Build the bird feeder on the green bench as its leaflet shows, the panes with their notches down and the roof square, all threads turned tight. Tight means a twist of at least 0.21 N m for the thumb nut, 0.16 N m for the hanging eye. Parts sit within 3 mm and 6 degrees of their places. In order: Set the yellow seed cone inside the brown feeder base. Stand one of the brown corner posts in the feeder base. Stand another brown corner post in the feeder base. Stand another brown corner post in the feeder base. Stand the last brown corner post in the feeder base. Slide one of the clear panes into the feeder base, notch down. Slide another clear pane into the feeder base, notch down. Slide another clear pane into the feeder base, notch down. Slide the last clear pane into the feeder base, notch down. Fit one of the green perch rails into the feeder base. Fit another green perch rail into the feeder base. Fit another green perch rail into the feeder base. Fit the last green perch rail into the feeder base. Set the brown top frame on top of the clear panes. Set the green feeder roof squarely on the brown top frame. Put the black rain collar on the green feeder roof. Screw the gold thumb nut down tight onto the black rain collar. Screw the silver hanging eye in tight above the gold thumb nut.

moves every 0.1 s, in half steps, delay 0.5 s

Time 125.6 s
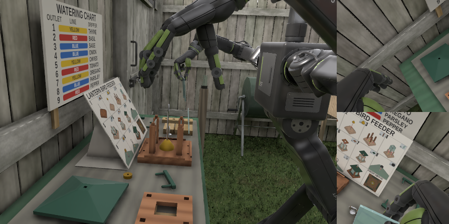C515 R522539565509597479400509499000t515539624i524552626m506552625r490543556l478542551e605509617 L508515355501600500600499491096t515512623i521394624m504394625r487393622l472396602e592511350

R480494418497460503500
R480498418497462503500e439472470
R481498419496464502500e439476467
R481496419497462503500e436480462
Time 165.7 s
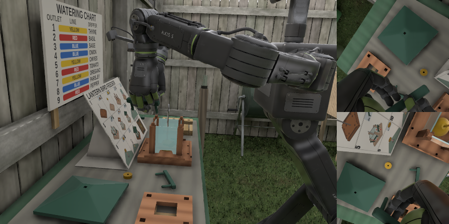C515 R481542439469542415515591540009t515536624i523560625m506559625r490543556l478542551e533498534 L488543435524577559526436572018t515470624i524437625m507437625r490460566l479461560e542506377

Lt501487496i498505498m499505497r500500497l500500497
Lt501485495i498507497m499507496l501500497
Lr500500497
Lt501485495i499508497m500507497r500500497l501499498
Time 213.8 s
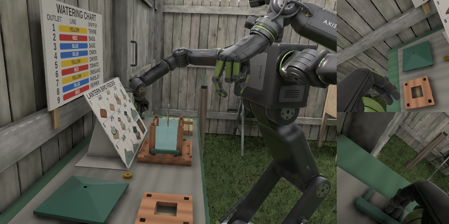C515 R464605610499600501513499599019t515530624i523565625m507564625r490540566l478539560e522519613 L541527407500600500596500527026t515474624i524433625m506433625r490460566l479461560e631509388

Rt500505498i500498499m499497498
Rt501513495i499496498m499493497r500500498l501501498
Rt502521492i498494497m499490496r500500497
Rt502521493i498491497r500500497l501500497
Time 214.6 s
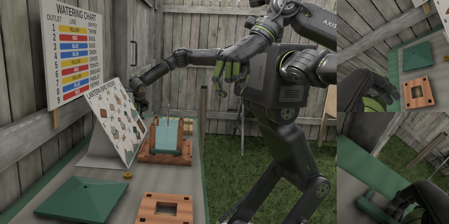C515 R464605610499600501513499599010t515535624i524560625m506559625r490540565l479539558e522519613 L541527407500600500596500527026t515474624i524433625m506433625r490460566l479461560e631509388

hold
Rr500501497l500501498
hold
hold
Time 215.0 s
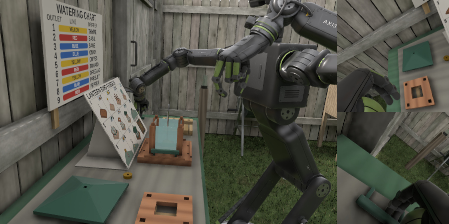C515 R464605610499600501513499599009t516535624i523560625m507559625r490540561l479540555e522519613 L541527407500600500596500527026t515474624i524433625m506433625r490460566l479461560e631509388

Rr500501499l500501498
hold
R503500500
Rr499501499
hold
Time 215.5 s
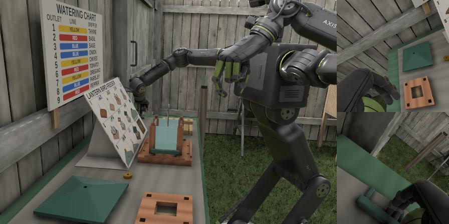C515 R464605610499600501513499599009t516535624i523560625m507559625r490541557l478541551e522519613 L541527407500600500596500527026t515474624i524433625m506433625r490460566l479461560e631509388

hold
R504474498498500499500 L495500527505492497500t500502500i500498500m500498500
R511450491496498499500 L489502553514482493500
R526438472488494498500 L485504574518476491500
R547436453481490497500e531460541 L482506584519472490500
R556434443476488498500e533460541 L484506588520470488500
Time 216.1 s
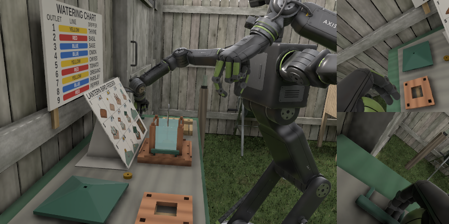C515 R464605610499600501513499599009t516535624i523560625m507559625r490542556l478541551e522519613 L541527407500600500596500527026t515474624i524433625m506433625r490460566l479461560e631509388

R560436438476486498500 L482508587522470490500e434450513
R560440438475486495500 L482508587522470490500e435450516
R558436437474486497500 L482504587522470490500e434450520
R558440437474486497500 L482510587522470490500
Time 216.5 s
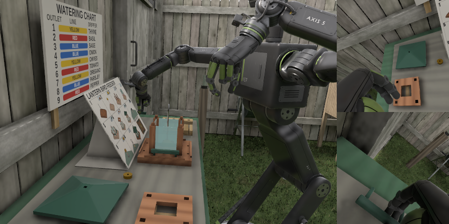C515 R468595605500600495510505599009t516535624i523560625m507559625r490542556l478541551e524515618 L538528419505599511592492539030t514476624i524431625m506431625r490460566l479461560e625504388

R560440435475486495500 L483508585522470490500
R560438435475484495500 L483506585522470490500
R558438437474484497500t500518494m499489495r500501500 L482508584522472490500
R558438437474486497500 L483508585522472490500e438472537
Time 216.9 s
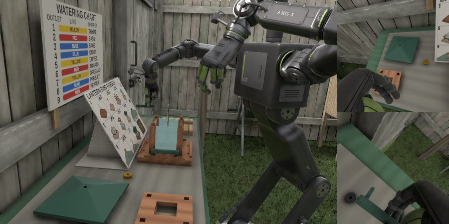C515 R482580590504597475498525597009t516535624i523560625m507559625r490542556l478541551e534507628 L534530442509595529577475558030t514476624i524431625m506431625r490460566l479461560e607490391

R560438435475486495500 L483508585522470490500e440472541
R560440435475486495500 L483508585521470491500
R558440437474486497500 L485510584521470491500
R558440437474486497500 L485508584522470490500
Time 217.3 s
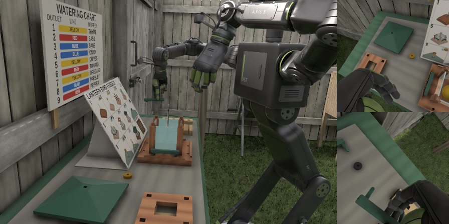C515 R494567575510591459489542590009t516535624i523559625m507558625r490542556l478541551e539505633 L530533461508589546561459568030t514476624i524431625m506431625r490460566l479461560e592483398

R555442437475486495500 L486508585522470490500
R548450446480488496500 L485508587522470490500e450492547
R536462460484490497500 L485508584523472491500e453494550
R521478478 L485508584523472491500
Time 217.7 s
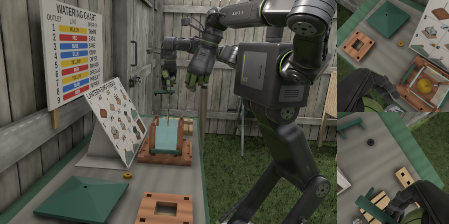C515 R506555563516583446482556581009t515535624i523559625m507558625r490543556l478541551e541503634 L526534478504581558543446572030t514476624i524431625m506431625r490460566l479461560e582479405

R506492492 L486510585522470490500
R503498497498500499500 L486510585521470491500
L486508588522470490500e463496560
L486508588522472490500e484452581
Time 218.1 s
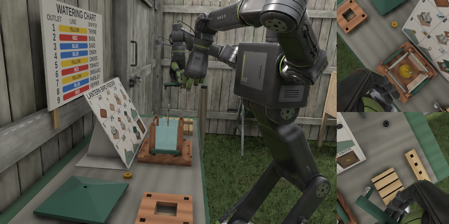C515 R517543549524572435476569568009t515535624i523559625m507558625r490543556l478541551e541501633 L522537500494569572520430569030t514476624i524431625m506431625r490460566l479461560e568477418

L488506583521472491500e508418603
L490502568518476494500e515428594
L491502548514482496500e510458569
L495500522e505482535
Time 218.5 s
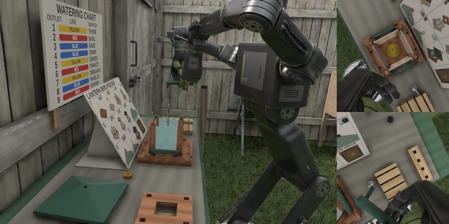C515 R518543549525571434476570567009t515535624i523559625m507558625r490543556l478541551e541500633 L518539520482558579499419559030t514476624i524431625m506431625r490460566l479461560e559477430

L499498502503498500500
hold
hold
hold
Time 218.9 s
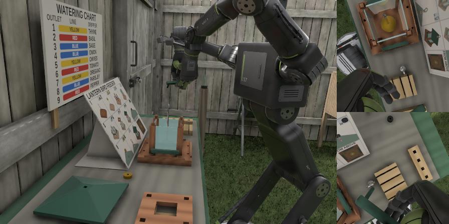C515 R518543549525571434476570567009t515535624i523559625m507558625r490543556l478541551e541500633 L515540536471549582484413547030t514476624i524431625m506431625r490460566l479461560e560463449

L504498501
L506498500
L505498497
hold
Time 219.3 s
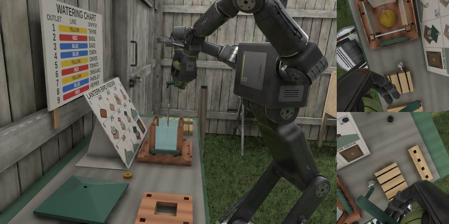C515 R518543548525571434476570567009t515535624i523559625m507558625r490543556l478541551e540500633 L514540536470548582483412545030t514476624i524431625m506431625r490460566l479461560e561463450

hold
hold
hold
L497510519495502496500
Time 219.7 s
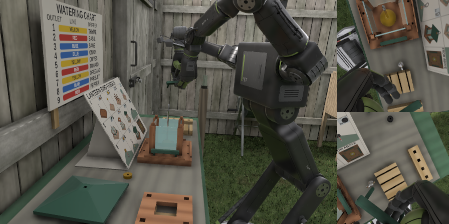C515 R518543549525571434476570567009t515535624i523559625m507558625r490543556l478541551e541500633 L515540537471549582483413546030t514476624i524431625m506431625r490460566l479461560e561462450

L490520536494506492500
L491522539495506493500
L493518530e474530525
L498508514e484522510
L502500501500500500500e493510502
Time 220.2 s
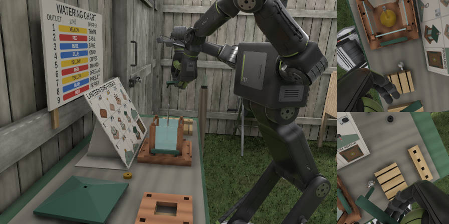C515 R518543549525571434476570567009t515535624i523559625m507558625r490543556l478541551e541500633 L515541537471549582483413546030t514476624i524431625m506431625r490460566l479461560e559463452

hold
hold
Lt501495500i500505500m500505500
hold
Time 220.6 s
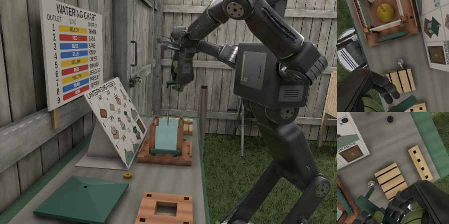C515 R518543549525571434476570567009t515535624i523559625m507558625r490543556l478541551e541500633 L512546545476553581481415549030t514476624i524431625m506431625r490460566l479461560e554469457

Lt500496500i500505500m500505500
Lt500497500i500505500m500505500
Lt500497500i500505500m500505500
Lt500497500i500506500m500505500
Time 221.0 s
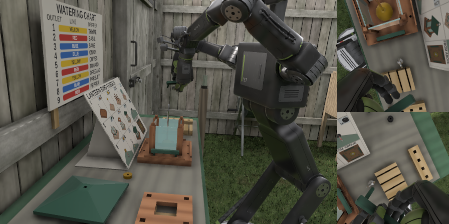C515 R518543548525571434476570567009t515535624i523559625m507558625r490543556l478541551e541500633 L512545544476553581481415550029t515476624i524431625m506431625r490460566l479461560e554469457

Lt500497500i499506500m500505500
Lt500501500i499502500m500501500
Lt500495498i499502498m500502498l500500499
Lt501488497i499504498m500504497r500500497l500500497
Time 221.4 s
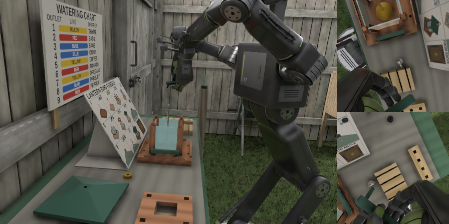C515 R518543549525571434476570567009t515535624i523559625m507558625r490543556l478541551e541500633 L512546545476553581481415550018t515471624i524437626m506437625r490460566l479461560e554469457

Lt501485496i499506498m500506497l501500497
Lt501487496r500500497
Li499508497m499507497r500500497l501499497
Lr500500497
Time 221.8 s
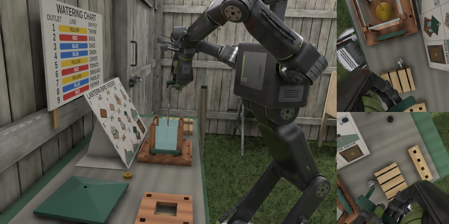C515 R518543549525571434476570567009t515535624i523559625m507558625r490543556l478541551e541500633 L512546545476553581481415550013t515470624i524442626m506441626r490460566l479461560e554469457

Lr500500497l500500498
Lt502487496r500500497l500500498
hold
hold
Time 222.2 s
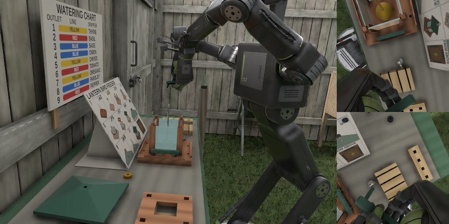C515 R518543549525571434476570567009t515535624i523559625m507558625r490543556l478541551e541500633 L512546545476553581481415549010t515467624i524442626m507441625r490460563l479461557e554469457

Lr500499498l500499498
hold
L503498497
L501498496t501487496r499498499l500499499
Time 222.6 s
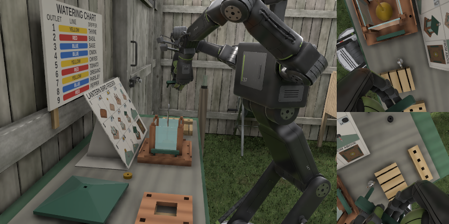C515 R518543549525571434476570567009t515535624i523559625m507558625r490543556l478541551e541500633 L512546545476553581481415550010t515467624i524443625m506442625r491460559l479460553e554469457

hold
L503496497
hold
Rt500514495i500495498m499492496
Rt500505499i500498500m500497499
Rt500499500i500501500m500501500
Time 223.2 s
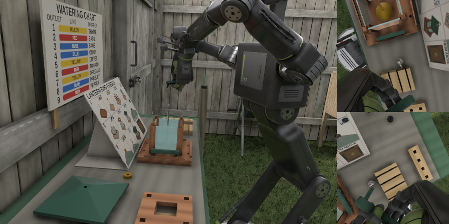C515 R518543549524571434476570567009t515535624i523559625m507558625r490543556l478541551e541500633 L512546544476553581481415550010t515467624i524443625m506442625r490459556l478459551e554469457

Rt500497500i499503500m500503500
Rt500496500i500505500m500505500
Rt500493500i500508500m500508500r500499502l500500503
Rt500495500i500505500r500498506l500499503
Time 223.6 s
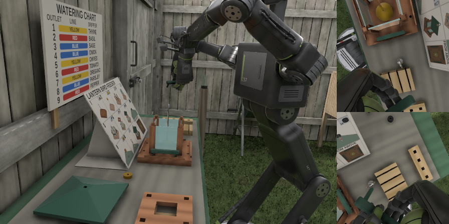C515 R518543549525571434476570567009t515534624i524559625m507558625r490543556l478541551e541500633 L512545544476553581481415550010t515467624i524443625m506442625r490458556l478459551e554469457

Ri500503500m499503500r500499504l501498506
Rl500499503
Rr500500502l500500502
Rl500500502
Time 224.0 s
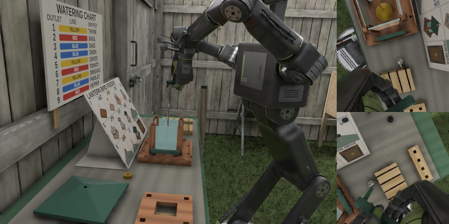C515 R518543549525571434476570567018t515530625i523563625m507563625r490543556l478541551e541500633 L512545544476553581481415550010t515467624i524443625m506442625r490458556l478459551e554469457

Rr500500502
Rr500500502
Rr500500502l501500501
R502496501r500500502l501500501
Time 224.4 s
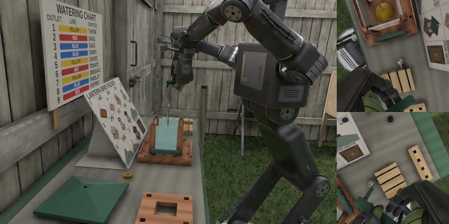C515 R518543549525571434476570567026t515526625i523567625m506567625r490541561l478540556e541500633 L512545544476553581481415550010t515467624i524443625m506442625r490458556l478459551e554469457

R497482513
R492470525r500499501l500500501
R491466529
R494470526
R497480513
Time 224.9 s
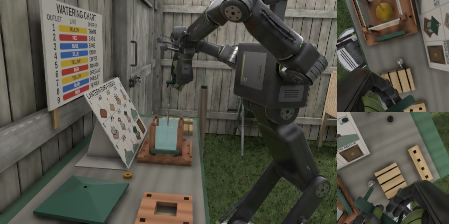C515 R518543549525571434476570567026t515526625i523567625m506567625r490541565l478540558e541500633 L512545544476553581481415550010t515467624i524443625m506442625r490458556l478459551e554469457

R500492503
hold
hold
hold
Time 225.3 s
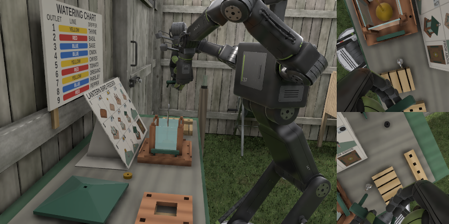C515 R516537554525571434476571567026t515526625i523567625m506567625r490540566l478539559e543501635 L512545544476553581481415550010t515467624i524443625m506442625r490458556l478459551e554469457

hold
R504498498 Lt503486496i498506498m500506498r500499500
R504498495
hold
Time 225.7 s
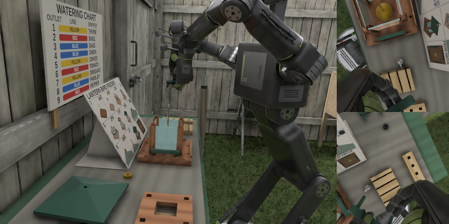C515 R515536555525571434476571567026t515526625i523567625m506567625r490540566l478539560e544501636 L512545544476553581481415550010t515467624i524443625m506442625r490458556l478459551e554469457

hold
hold
R482504521503490505500
R460510548505480512500
R444516567507474516500 Lt501487496i499508497
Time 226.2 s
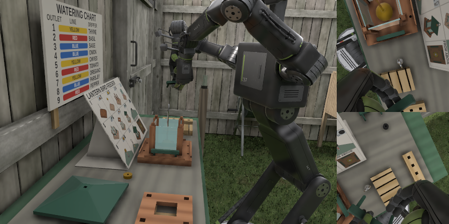C515 R515536555525571434476570567026t515526625i523567625m506567625r490540566l478539560e544501635 L512545544476553581481415550010t516467624i523442625m506442625r490457556l478459551e554469457

R436518574509470518500e520512514
R433520577511468517500
R436518574510470519500
R447514560510474516500
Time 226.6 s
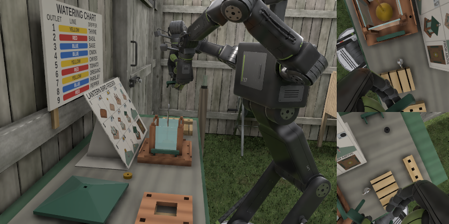C515 R511537560527573437468568566026t515526625i523567625m506567625r490540566l478539560e545502637 L512545544476553581481415549010t516467624i523442625m506442625r490457556l478459551e554469457

R460508545508480512500
R481504523504490508500
R495500506
hold
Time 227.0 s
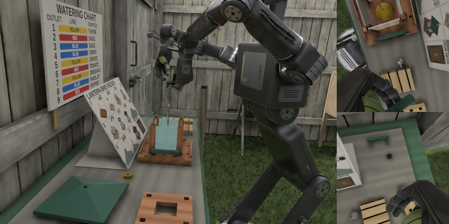C515 R497542577531580448446559560026t515526625i523567625m506567625r490540566l478539560e549506640 L512545544476553581481415550010t515467624i524442625m506442625r490457556l478459551e554469457

hold
hold
hold
hold
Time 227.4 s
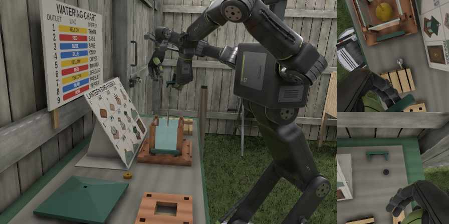C515 R491544584531583454438554556026t515526625i523567625m506567625r490540566l478539560e550507640 L512545544476553581481415550010t515467624i524442625m506442625r490457556l478459551e554469457

R503496497
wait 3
L496498489497510503500
L488498477492522506500
L482498469491528508500
L480498468489532509500e482532475
L480496468488536511500
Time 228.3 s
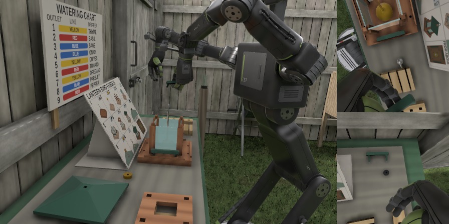C515 R491544584530583454437554556026t515526625i523567625m506567625r490540566l478539560e550507640 L512545544476553581481415550010t515467624i524442625m506442625r490457556l478459551e554469457

L480496468488536511500
L480496468488534511500t500488496i499507498m499507497
L480496468488534511500
L480496468487534510500
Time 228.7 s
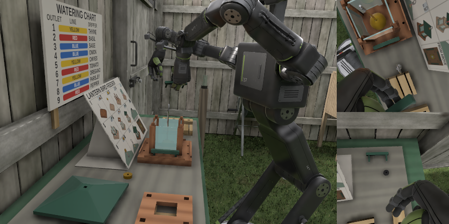C515 R491544584530583454437554556026t515526625i523567625m506567625r490540566l478539560e550506640 L509546540487556581494417556010t515467624i524442625m506442625r490457556l478459551e552474452

L480496468487536510500
L480496468488536511500
L480496468489534509500
L482496469489534509500
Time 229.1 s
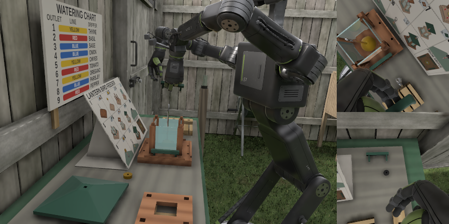C515 R491544584530583454437554556026t515526625i523567625m506567625r490540566l478539560e550506640 L505545533504563578516423562010t515467624i524442625m506442625r490457556l478459551e550478449

L482496469488536511500e496504505
L480496471488536511500
L480496471488536511500
L483498470488534511500
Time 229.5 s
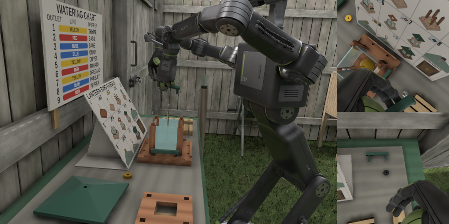C515 R491544584530583454437554556026t515526625i523567625m506567625r490540566l478539560e550506640 L501545527517570570536430562010t515467624i524442625m506442625r490457556l478459551e549480448

L483498467488534511500
L482496469488534511500
L483496470488534511500
L485500472488536511500
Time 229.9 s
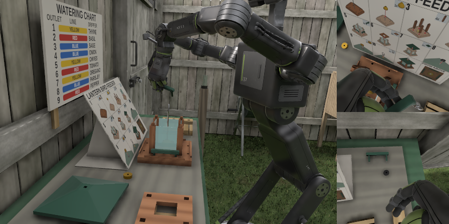C515 R491544583530583454437554556026t515526625i523567625m506567625r490540566l478539560e550506640 L496545520529577557556438555010t515467624i524442625m506442625r490457556l478459551e548481447

L483504470488536511500e497506503
L483508470488534511500e497504503
L485512472488534511500
L485520472488536511500
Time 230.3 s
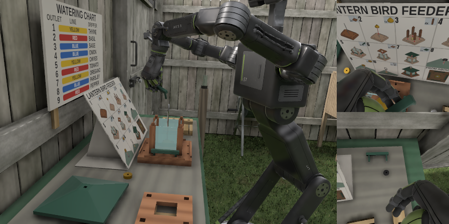C515 R491544583530583454437554556026t515526625i523567625m506567625r490540566l478539560e550506640 L491545512536584540576449541010t515467624i524442625m506442625r490457556l478459551e548484446

L486532473487536510500
L488554477489532509500
L490578481491528508500
L496596489492522506500e486544501
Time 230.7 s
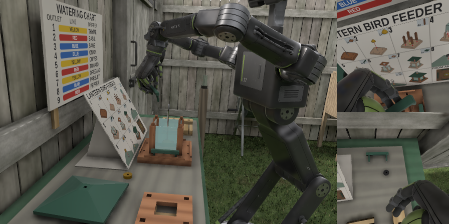C515 R491544584530583454438554556026t515526625i523567625m506567625r490540566l478539560e550506640 L487547505538590522588458523010t515467624i524442625m506442625r490457556l478459551e547485446

L501606496495514506500e485548506
L503608500496510505500e485554508
L503604500497508503500e487558510
L503588500497508503500e488550514
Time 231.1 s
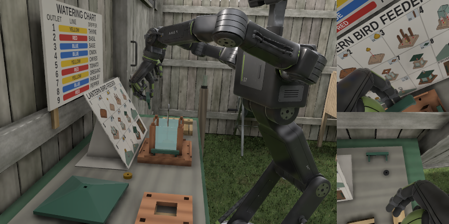C515 R491544583530583454437554556026t515526625i523567625m506567625r490540566l478539560e550506640 L484555500535593506593464504010t515467624i524442625m506442625r490457556l478459551e546489444

L504564498497506503500e494542508
L503532497e497526503
Le499512502
L503498500
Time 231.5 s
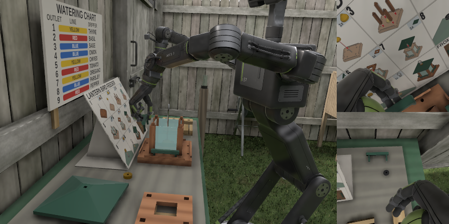C515 R491544584530583454437554556026t515526625i523567625m506567625r490540566l478539560e550506640 L483580498532595497594468493010t515467624i524442625m506442625r490457556l478459551e542503445

hold
hold
L504504501500498503500
L506510502
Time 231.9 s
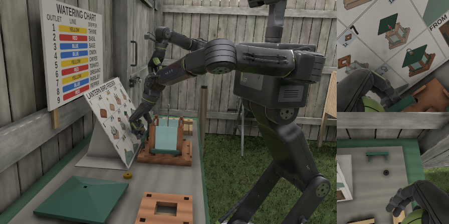C515 R491544584530583454437554556026t515526625i523567625m506567625r490540566l478539560e550507640 L483592498531595495595469490010t515467624i524442625m506442625r490457556l478459551e542509446

hold
L503500500
hold
hold
